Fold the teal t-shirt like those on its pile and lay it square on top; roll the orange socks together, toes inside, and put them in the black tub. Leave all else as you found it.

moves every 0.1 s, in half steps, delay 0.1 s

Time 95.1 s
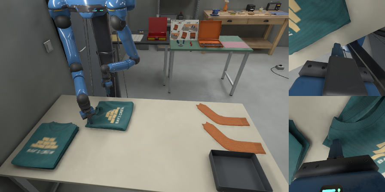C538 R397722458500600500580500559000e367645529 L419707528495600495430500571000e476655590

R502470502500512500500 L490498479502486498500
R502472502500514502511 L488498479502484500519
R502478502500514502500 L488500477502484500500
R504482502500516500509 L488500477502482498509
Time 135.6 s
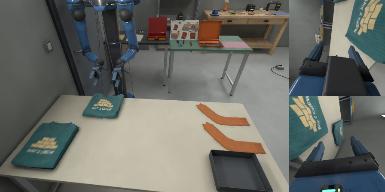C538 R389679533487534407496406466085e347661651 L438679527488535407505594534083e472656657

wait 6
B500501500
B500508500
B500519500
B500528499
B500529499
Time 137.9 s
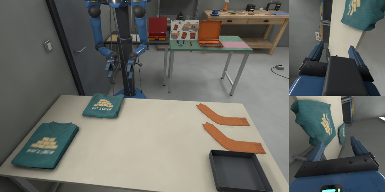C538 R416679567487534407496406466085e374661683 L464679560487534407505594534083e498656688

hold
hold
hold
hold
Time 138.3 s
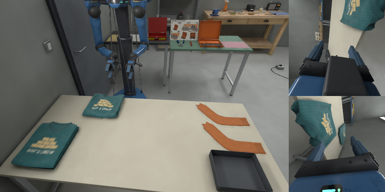C538 R416680565487535407496406466085e374661684 L464680558487535407505594534083e498656689

hold
hold
hold
hold
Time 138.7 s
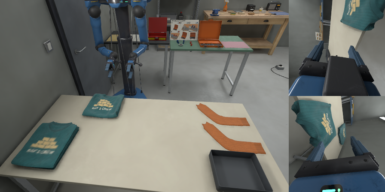C538 R416679566487534407496406466085e374661684 L464679560487535407505594534083e498656689

R500504500 L500504500
R500512502e500512500 L500512502e500512500
R500522502e500526500 L500522502e500526500
R500534500e500538500 L500534500e500538500
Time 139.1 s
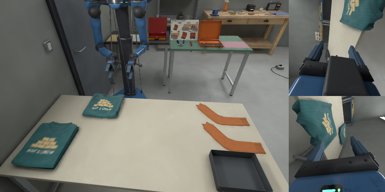C538 R416682566487534407496406466085e374662684 L464681559487535407505594534083e498657689

R500544498e500542500 L500544498e500542500
R500554498e500542500 L500554498e500542500
R500548500e500540500 L500548500e500540500
R500540500e500540500 L500540502e500540500
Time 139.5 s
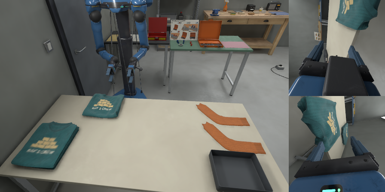C538 R416692566487534407496406466085e374670684 L464692559487535407505594534083e498666689

R500538502e500540500 L500538502e500540500
R500538502e500540500 L500540500e500540500
R500538500e500540500 L500538500e500540500
R500538498e500540500 L500538500e500540500
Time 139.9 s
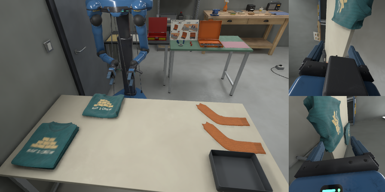C538 R416701566487534407496406466085e374679684 L464701559487535407505594534083e498675689

R500538500e500540500 L500538500e500540500
R500538500e500540500 L500538500e500540500
R500538500e500540500 L500538500e500540500
R500538500e500540500 L500538500e500540500
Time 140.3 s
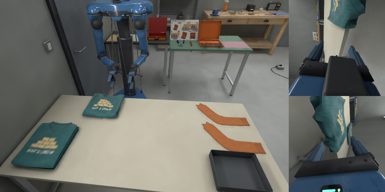C538 R416709566487534407496406466085e374688684 L464709559487535407505594534083e498684689

R500540500e500540500 L500540500e500540500
R500540500e500540500 L500538500e500540500
R500538500e500540500 L500538500e500540500
R500530500e500540500 L500530500e500540500
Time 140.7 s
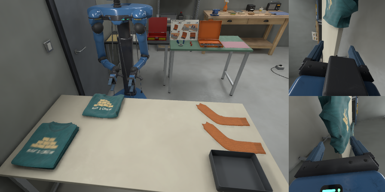C538 R416718566487534407496406466085e374697684 L464718559487535407505594534083e498693689

R500518500e500532500 L500520500e500532500
R500508500
hold
hold
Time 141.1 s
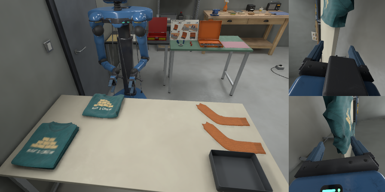C538 R416722566487534407496406466085e374704684 L464721559487535407505594534083e498699689

hold
hold
R488504499 L486504499500500500503
R476506498498498500503 L472506499498502500505
R465508495 L462508498
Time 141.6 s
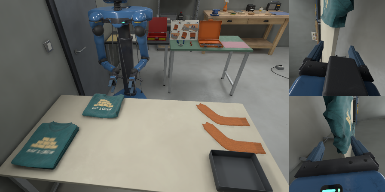C538 R415722566487534407496406466085e374703684 L463722559487535407505594534083e499699688

R459512494498498500506 L453512497498502500507
R453512495498498500500 L447514497498504500500
R451512493498498500500 L443514497498504500500
R453514493498498500500 L445512497498504502500
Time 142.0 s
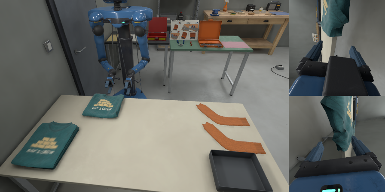C538 R406724565489533406496406467091e373702689 L453724559485533407506594533090e501700683

R455512494498498500503 L449512497498504502504
R463510496498498500500 L460510498
R472508497 L470508499498502500500
L482504500
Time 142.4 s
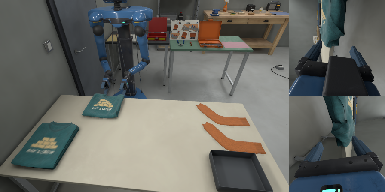C538 R396727563490532406497405469094e374702693 L442727558483531407506595531094e500702676

R496500500 L494502501
hold
hold
R499498486 L499500486
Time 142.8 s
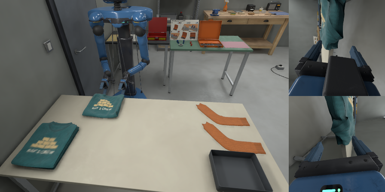C538 R394728563490531406497405469094e375702694 L440728558483531406506595530094e500702675

R497498470 L497498472
R494498458 L494498458
R493500452 L491500453
R493500446498500500500 L493498446
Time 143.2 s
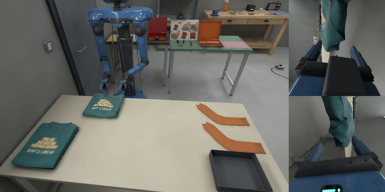C538 R394727558490531406497405469094e377703689 L439728553482531406506595530094e496703672

R495498444 L493498444
R495498446 L493498444
R495498450 L493498450
R494498458 L494498460
